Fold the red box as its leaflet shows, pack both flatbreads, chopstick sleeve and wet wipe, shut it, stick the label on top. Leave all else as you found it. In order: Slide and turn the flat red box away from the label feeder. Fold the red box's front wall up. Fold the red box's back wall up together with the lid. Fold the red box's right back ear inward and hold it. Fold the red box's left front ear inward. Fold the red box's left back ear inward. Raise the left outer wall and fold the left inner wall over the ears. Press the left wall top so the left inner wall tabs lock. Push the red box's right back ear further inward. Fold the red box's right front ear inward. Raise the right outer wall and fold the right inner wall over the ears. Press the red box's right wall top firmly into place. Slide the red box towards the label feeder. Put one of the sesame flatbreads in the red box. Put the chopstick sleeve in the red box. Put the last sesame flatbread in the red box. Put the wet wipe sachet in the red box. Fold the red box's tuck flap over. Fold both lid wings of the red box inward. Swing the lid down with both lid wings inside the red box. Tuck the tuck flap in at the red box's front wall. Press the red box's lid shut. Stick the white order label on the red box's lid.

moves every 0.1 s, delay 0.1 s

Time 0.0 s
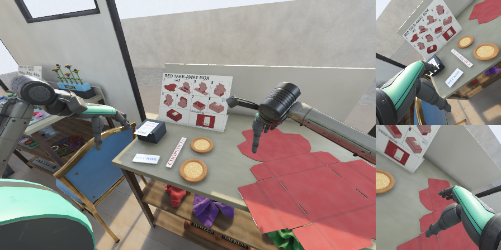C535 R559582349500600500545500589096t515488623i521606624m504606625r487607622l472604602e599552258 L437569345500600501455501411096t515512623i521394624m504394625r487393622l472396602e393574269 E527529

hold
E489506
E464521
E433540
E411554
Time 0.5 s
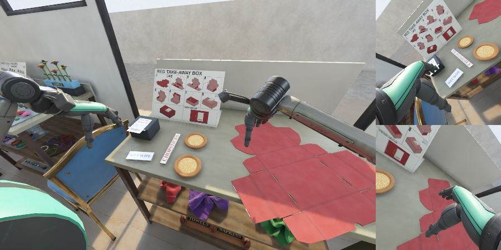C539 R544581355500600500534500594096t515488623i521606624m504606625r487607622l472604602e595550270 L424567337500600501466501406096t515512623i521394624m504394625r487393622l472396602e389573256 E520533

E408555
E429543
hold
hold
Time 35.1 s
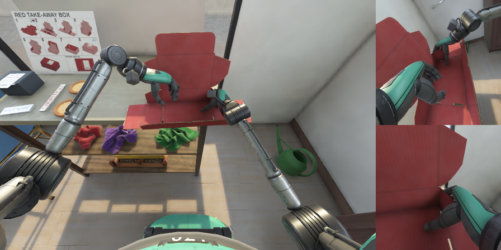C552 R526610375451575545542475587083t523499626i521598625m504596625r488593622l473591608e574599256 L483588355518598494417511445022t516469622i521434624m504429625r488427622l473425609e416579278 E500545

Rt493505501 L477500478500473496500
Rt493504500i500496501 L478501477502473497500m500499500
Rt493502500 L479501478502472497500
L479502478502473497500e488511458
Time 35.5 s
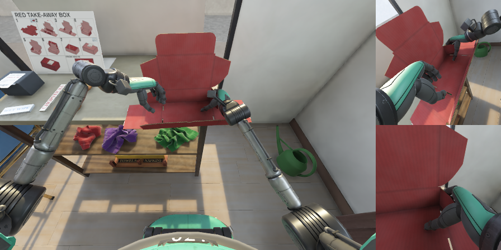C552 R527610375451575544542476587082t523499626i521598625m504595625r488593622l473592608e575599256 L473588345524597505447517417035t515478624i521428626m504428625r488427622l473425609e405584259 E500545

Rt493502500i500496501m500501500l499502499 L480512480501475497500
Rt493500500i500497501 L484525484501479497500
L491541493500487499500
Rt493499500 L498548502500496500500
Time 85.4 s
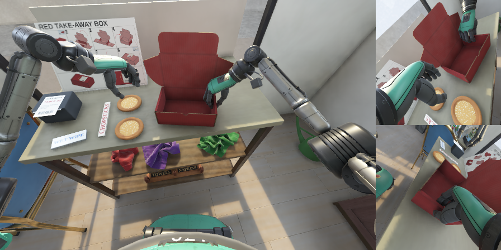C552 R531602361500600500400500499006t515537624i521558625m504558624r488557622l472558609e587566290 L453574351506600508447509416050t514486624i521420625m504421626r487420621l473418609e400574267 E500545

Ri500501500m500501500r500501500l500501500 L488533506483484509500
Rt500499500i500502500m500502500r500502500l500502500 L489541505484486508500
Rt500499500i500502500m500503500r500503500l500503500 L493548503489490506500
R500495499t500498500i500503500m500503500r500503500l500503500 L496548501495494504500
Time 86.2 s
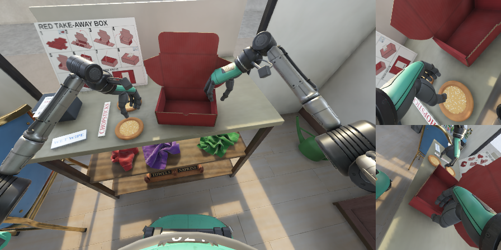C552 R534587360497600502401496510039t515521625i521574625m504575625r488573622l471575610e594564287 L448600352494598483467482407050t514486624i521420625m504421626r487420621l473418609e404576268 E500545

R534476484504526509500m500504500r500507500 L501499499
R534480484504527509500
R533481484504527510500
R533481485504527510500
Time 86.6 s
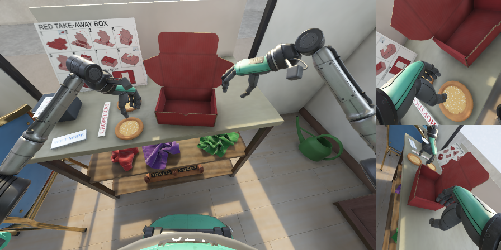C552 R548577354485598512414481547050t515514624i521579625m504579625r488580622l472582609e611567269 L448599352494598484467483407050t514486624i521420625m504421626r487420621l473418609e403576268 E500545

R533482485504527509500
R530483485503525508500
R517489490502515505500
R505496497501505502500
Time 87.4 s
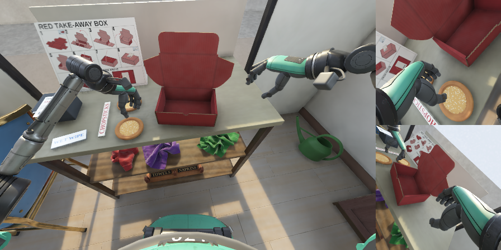C552 R560570349480595524438469572050t515514624i521579625m504579625r488580622l472582609e622563252 L448600352494598484467483407050t514486624i521420625m504421626r487420621l473418609e404576268 E500545

hold
L500498500
hold
hold
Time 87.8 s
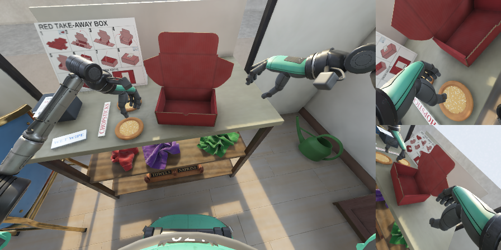C552 R560570349480595524438469572050t515514624i521579625m504579625r488580622l472582609e622563252 L448599352494598484467483407050t514486624i521420625m504421626r487420621l473418609e404576268 E500545

hold
L501510500
L502520501
L501524500
L500521498
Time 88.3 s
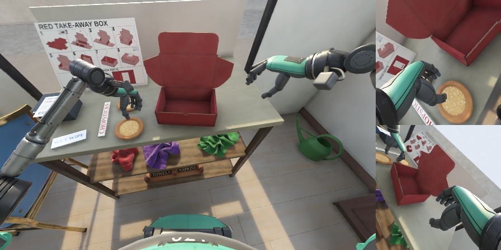C552 R560570349480595524438469572050t515514624i521579625m504579625r488580622l472582609e622563252 L448605352494598484467483407050t514486624i521420625m504421626r487420621l473418609e404578267 E500545

L496513485
L491505472
L488500466
L488499467
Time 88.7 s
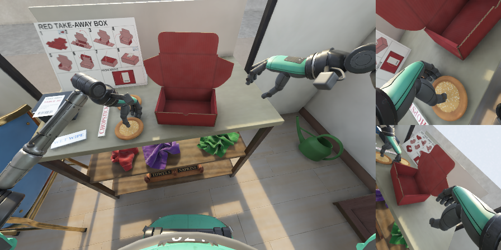C552 R560570349480595524438469572050t515514624i521579625m504579625r488580622l472582609e622563252 L446609345494599484467483407050t514486624i521420625m504420626r487420621l473418609e398578257 E500545

L491500474
L495499483
L498491494
L500485500500501500500
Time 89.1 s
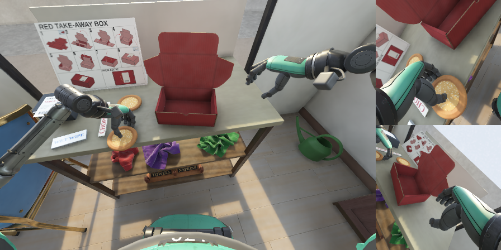C552 R560570349480595524438469572050t515514624i521579625m504579625r488580622l472582609e622563252 L442609335494599484467483407050t514486624i521420625m504420626r487420621l473418609e393576250 E500545

L500484491505507497500
L499488477510513494500
L498494468513516492500e485491446
L498499465514516491500e502507438
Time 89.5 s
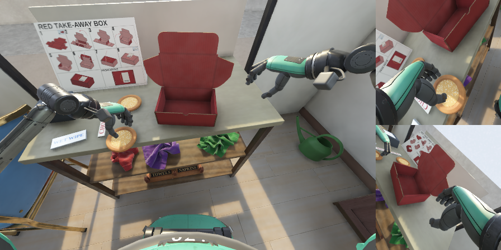C552 R560571349480595524438469572050t515514624i521579625m504579625r488580622l472582609e622563251 L442603329498600495455495411050t514486624i521420625m504420626r487420621l473418609e388572237 E500545

L497503466515515490500e518518431
L494505469518513487500e528518428
L491507472520511484500e535513431
L490509474520509482500e541511442
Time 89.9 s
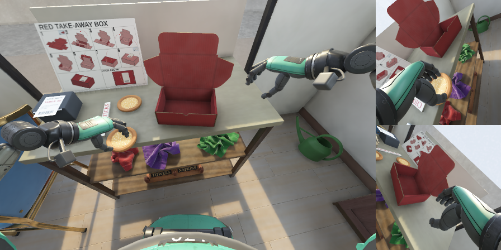C552 R560570349480595524438469572050t515514624i521579625m504579625r488580622l472582609e622563252 L441604316516597519439525425050t514486624i521420625m504420626r487420621l473418609e399579207 E500545

L490511479521507481500e546514458
L491515486521504480500e550521475
L492518491521502479500
L493519495521501479500
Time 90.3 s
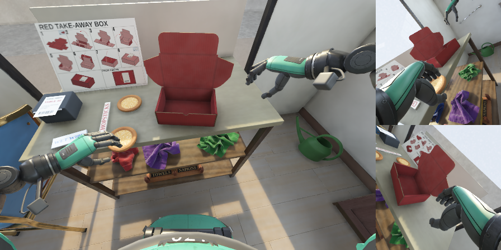C552 R560570349480595524438469572050t515514624i521579625m504579625r488580622l472582609e622563252 L438609309543579544445562444050t514486624i521420625m504420626r488420621l473418609e419587195 E500545

L495517497517500483500
L498509499509500492500
hold
L500500500500500500500
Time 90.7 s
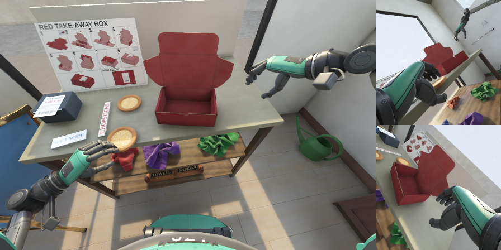C552 R560571349480595524438469572050t515514624i521579625m504579625r488580622l472582609e622563252 L437614308557558558459581459050t514486624i521420625m504420626r488420621l473418609e428592197 E500545

hold
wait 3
L500500500
L500501500
hold
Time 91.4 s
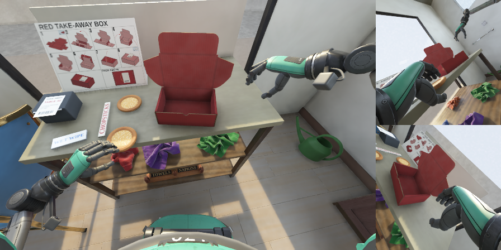C552 R560571349480595524438469572050t515514624i521579625m504579625r488580622l472582609e622563252 L437614308557558558459581459050t514486624i521420625m504420626r488420621l473418609e428592198 E500545

hold
hold
L504501512502500497500
L508503523505500495500t501496500i500503500m500503500r500503500l500504500
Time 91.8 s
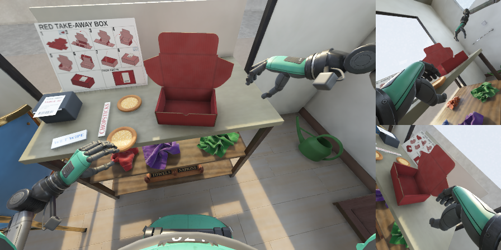C552 R560571349480595524438469572050t515514624i521579625m504579625r488580622l472582609e622563252 L437615310558557559460582459050t514486624i521420625m504420626r487420621l473418609e429593200 E500545

L509502529t501491500i500508500m500509500r500508500l500510500
L507500528501500499500t500488500i500512500m500512500r500512500l500513500
L503498517t500489500i500512500m500513500r500512500l500513500
L499498504t500491500i500512500m500512499r500512500l500511500
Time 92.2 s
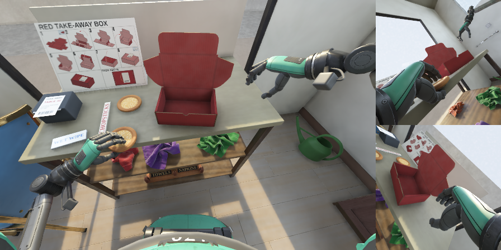C552 R560571349480595524438469572050t515514624i521579625m504579625r488580622l472582609e622563252 L440615320560553560463585462028t516476624i521432625m504433626r487432621l473432609e429597208 E500545

L498498499t498490500i500505500m500506500r500505500l500504500
L498498499t498495500i500505500m500504500r500505500l500503500
L498498499t498495499
L498498499r500505500l500505500
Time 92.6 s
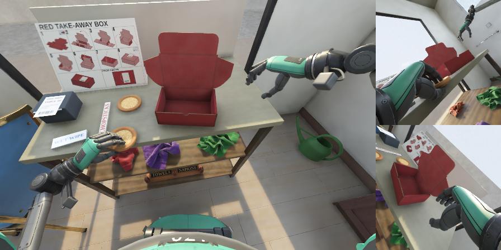C552 R560571349480595524438469572050t515514624i521579625m504579625r488580622l472582609e622563252 L440614320560553560463585462015t517470625i521440626m504440626r487440622l473438609e428597208 E500545

L498497499t498495498m500501499r500506500l500506500
L498497499t498496499i500501499
L498498498m500501500
hold
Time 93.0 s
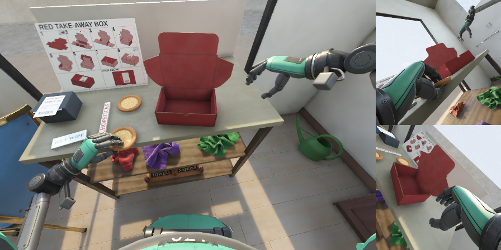C552 R560571349480595524438469572050t515514624i521579625m504579625r488580622l472582609e622563252 L439614319560553560463585462010t516467624i521442625m504442625r487446622l473444609e428597208 E500545

L499499499
hold
hold
L500500500
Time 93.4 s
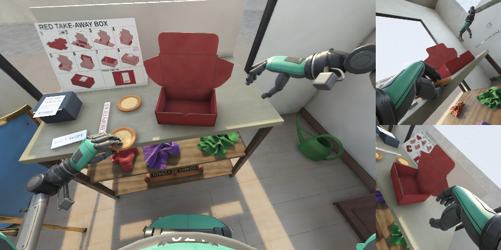C552 R560571349480595524438469572050t515514624i521579625m504579625r488580622l472582609e622563252 L439613319560553560463585462009t516466624i521441625m504442625r487446621l473444609e428597208 E500545

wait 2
L501492503497500503500
L503485505495500505500e484493496
L503481506494500506500
L503480507493500507500t499498500
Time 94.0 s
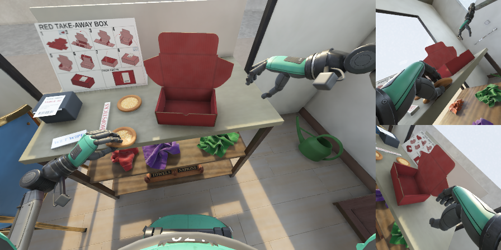C552 R560571349480595524438469572050t515514624i521579625m504579625r488580622l472582609e622563252 L439609321556560557458580457009t515466624i521442625m504442625r487446621l473444609e423594206 E500545

L505472514489503512500
L508463521485506516500
L509456523484509518500i500501501m500501500r500501500l500501500
L508453521485511519500
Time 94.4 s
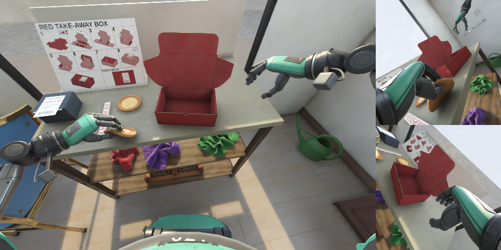C552 R560570349480595524438469572050t515514624i521579625m504579625r488580622l472582609e622563252 L442594328545581539439559448008t515465624i521441625m504442625r487446622l473444609e400584218 E500545

L507450518487512519500t500498500r500501500
L508450515489513517500i500502500m500501500r500501500l500501500e459442561
L509459514491511513500r500502500
L510470515494509510500m500502500l500502500e497478549
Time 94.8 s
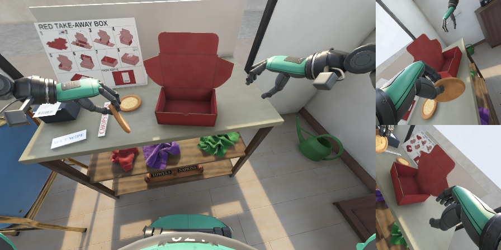C552 R560570349480595524438469572050t515514624i521579625m504579625r488580622l472582609e622563252 L445575335528595517418532453006t515464624i521443626m504443625r487448622l473446609e383562243 E500545

L514475517495508508500r500502500e514501550
L523481524497507506500e524508554
L534489532498505504500i500501500m500501500
L542496536499504503500l499501500
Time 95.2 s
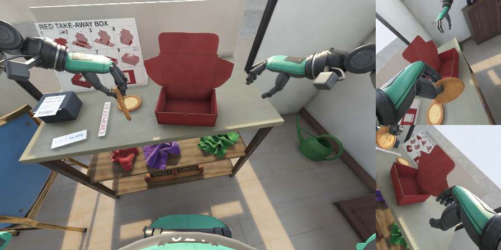C552 R560570349480595524438469572050t515514624i521579625m504579625r488580622l472582609e622563252 L455568344520598508411521461005t515464624i521443626m504445625r487449622l473447609e392563266 E500545

L544498537500504503500
L546499532501504501500t500498500m500501500r500501500
L549499526501505499500
L551501519502506497500i500501500l500501500
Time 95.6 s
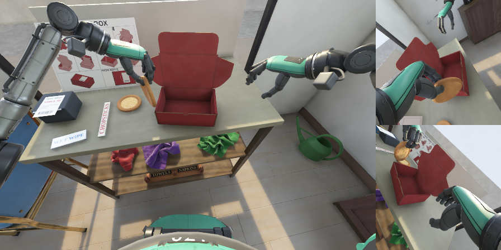C552 R560570349480595524438469572050t515514624i521579625m504579625r488580622l472582609e622563252 L475567358518598505407518467004t515464625i521444626m504445626r487450622l472448609e408563285 E500545

L554502513503507495500i500502499r500501500
L555502510502508494500t500498499m500501499
L554502509502508494500
L554503509502508494500m500501500
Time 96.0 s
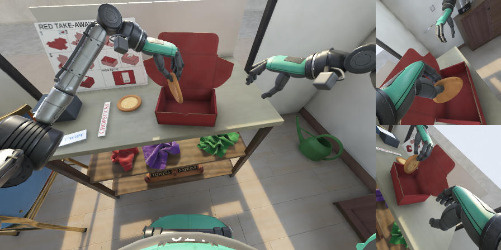C552 R560570349480595524438469572050t515514624i521579625m504579625r488580622l472582609e622563252 L498569363525597504406525479003t515464624i521445625m504446625r487451622l472449609e424563294 E500545

L554503509502508494500
L538502506502506496500
L516500502
hold
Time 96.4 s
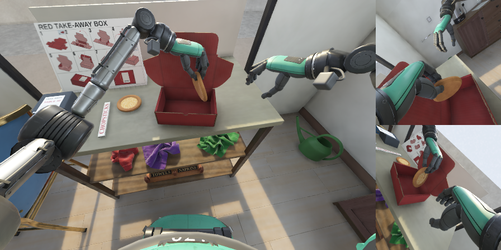C552 R560571349480595524438469572050t515514624i521579625m504579625r488580622l472582609e622563252 L515570365530595504405530487003t515463624i521445625m504446626r487451622l472449609e435561298 E500545

hold
hold
hold
hold
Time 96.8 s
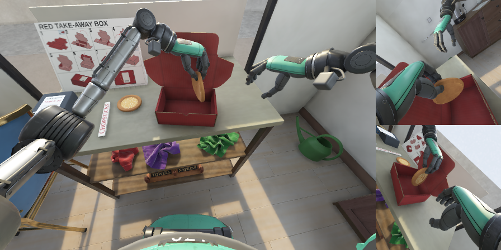C552 R560570349480595524438469572050t515514624i521579625m504579625r488580622l472582609e622563252 L515570365530595504406530487003t515463624i521445625m504446625r487451622l472449609e435562298 E500545

hold
hold
hold
hold
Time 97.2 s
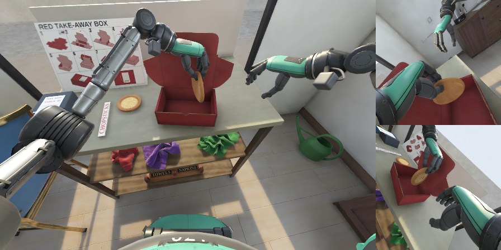C552 R560570349480595524438469572050t515514624i521579625m504579625r488580622l472582609e622563252 L515570365530595504406530487003t515463624i521445625m504446625r487451622l472449609e435562298 E500545

hold
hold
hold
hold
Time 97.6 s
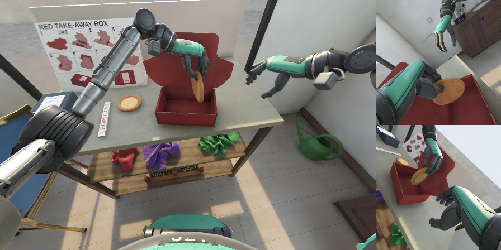C552 R560570349480595524438469572050t515514624i521579625m504579625r488580622l472582609e622563252 L515570365530595504406530487003t515463624i521445625m504446625r487451622l472449609e435562298 E500545

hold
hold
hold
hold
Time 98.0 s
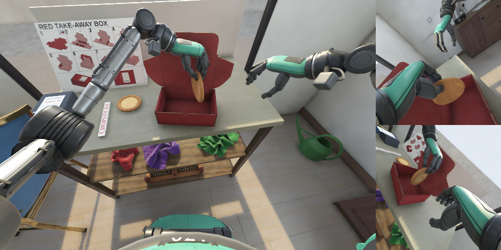C552 R560570349480595524438469572050t515514624i521579625m504579625r488580622l472582609e622563252 L514570365530595504406530487003t515463624i521445625m504446625r487451622l472449609e435562298 E500545

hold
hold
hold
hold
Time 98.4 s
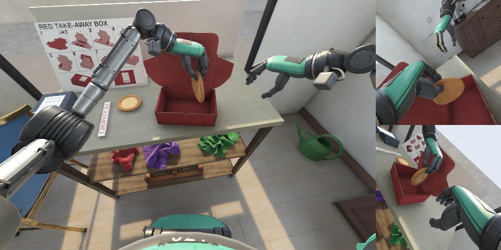C552 R560570349480595524438469572050t515514624i521579625m504579625r488580622l472582609e622563252 L515570365530595504406530487003t515463624i521445625m504446625r487451622l472449609e435562298 E500545

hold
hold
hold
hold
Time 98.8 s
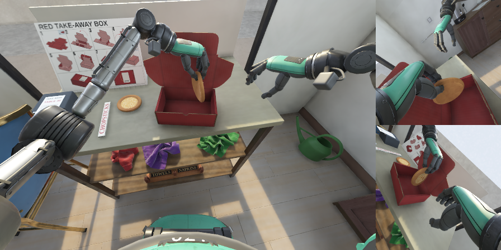C552 R560570349480595524438469572050t515514624i521579625m504579625r488580622l472582609e622563252 L515570365530595504406530487003t515463624i521445625m504446625r487451622l472449609e435562298 E500545

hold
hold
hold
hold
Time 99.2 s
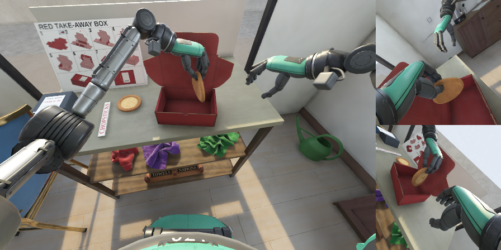C552 R560570349480595524438469572050t515514624i521579625m504579625r488580622l472582609e622563252 L515570365530595504406530487003t515463624i521445625m504446625r487451622l472449609e435562298 E500545

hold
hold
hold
L504515501500500497500
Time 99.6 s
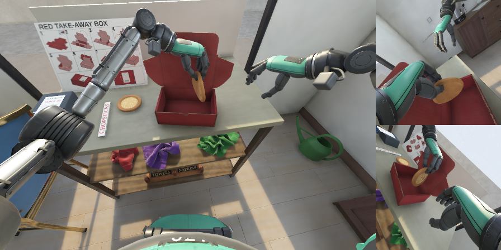C552 R560570349480595524438469572050t515514624i521579625m504579625r488580622l472582609e622563252 L515570365530595504406530487002t515463624i521445625m504446625r487451622l472449609e435562298 E500545

L508530503501500495500
L510538503501499495500
L510536503501499495500
L506537502501500495500
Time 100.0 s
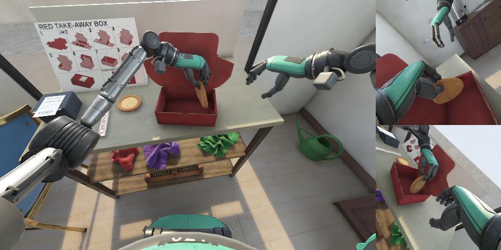C552 R560571349480595524438469572050t515514624i521579625m504579625r488580622l472582609e622563252 L519584367537593505408537487002t515463624i521445625m504446625r487451622l472449609e438569294 E500545

L499536501501500495500e500514491
L487532500500499496500
L476527499
L470522498500500500500
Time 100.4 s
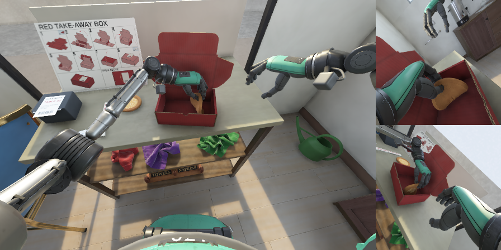C552 R560570349480595524438469572050t515514624i521579625m504579625r488580622l472582609e622563252 L514598367542591506410542486002t515463624i521445625m504446625r487451622l472449609e436575289 E500545

L468520497500500503500
L468518497500500504500
L470516498500500504500
L481510499t500502500i500498500m500497500r500496500l499496501
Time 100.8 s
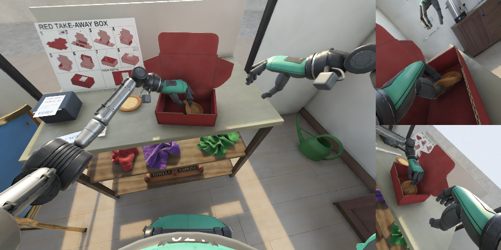C552 R560570349480595524438469572050t515514624i521579625m504579625r488580622l472582609e622563252 L500606366538592506409538486002t515463624i521445625m504446625r487451622l472449609e429577286 E500545

L493503500t500507501i500492501m500491500r500489500l499491501
Lt500510500i500488500m500488500r500485500l500485500
Lm500490500r501490499
Lr500491500
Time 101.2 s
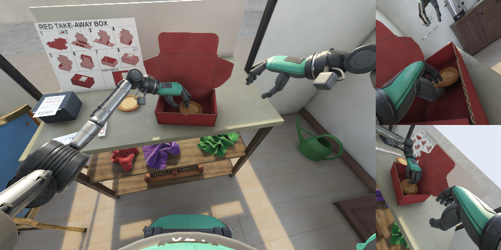C552 R560571349480595524438469572050t515514624i521579625m504579625r488580622l472582609e622563252 L499607366537593506408538486022t515472624i521435625m504435625r488437621l472435609e428577285 E500545

Ll501495500
hold
Lr500499500l500498500
hold
hold
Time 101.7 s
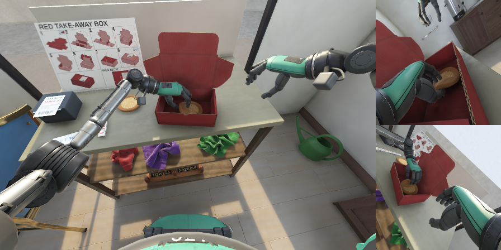C552 R560570349480595524438469572050t515514624i521579625m504579625r488580622l472582609e622563252 L499607366537593506408538486026t515474624i521433625m504433625r488432621l473430609e428577285 E500545

L495498499499500506500
L491496498498500512500
L489494498497500515500
L489492497497500515500
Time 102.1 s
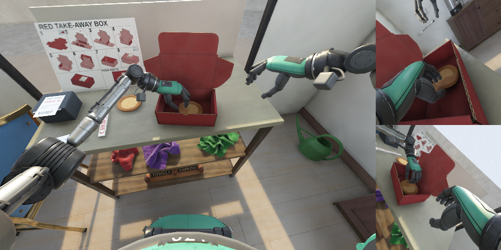C552 R560570349480595524438469572050t515514624i521579625m504579625r488580622l472582609e622563252 L495606365524597503404524485026t515474624i521433625m504433625r488432621l472430609e426574287 E500545

L491485498498500513500
L493476498499501510500t500503500i500496500m500497500r500497500l500496500
L494461498499501506500t500509500i500491500m500491500r500491500l500491500
L492451497t500511500i500489500m500489500r500489500l500490500
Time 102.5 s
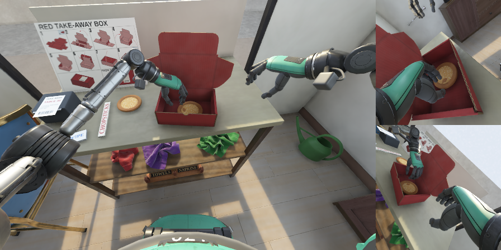C552 R560571349480595524438469572050t515514624i521579625m504579625r488580622l472582609e622563252 L491596364509600501401509486033t515477624i521429625m504429625r488428622l472426609e425567291 E500545

L477458493500499501500l500492500
L460472489500499501500e470491491
L449485486499499501500
L445492485499499502500
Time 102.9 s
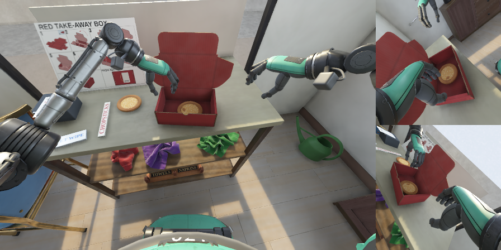C552 R560570349480595524438469572050t515514624i521579625m504579625r488580622l472582609e622563252 L476582360507600502402507484049t515485624i521421625m504421625r488420621l472418609e414563288 E500545

L444496487499499502500
L444498491499499502500
L443501496499499502500
L442503499499498502500
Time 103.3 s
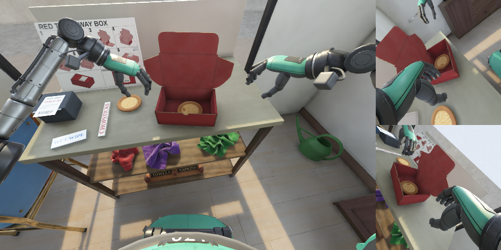C552 R560570349480595524438469572050t515514624i521579625m504579625r488580622l472582609e622563252 L451581356504600501402504482049t515485624i521421625m504421625r488420621l472418609e402561280 E500545

L442504501499498502500
L443505501
L446512501500499502500
L451523500500499502500
